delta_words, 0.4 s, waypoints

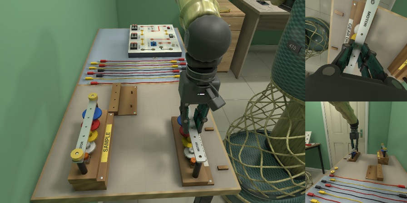R 106 392 374, 0 100 -1, -100 0 -6, 21. Camera 499, 0 65 76, 100 -1 0

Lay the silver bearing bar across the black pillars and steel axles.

R down 4 close 21
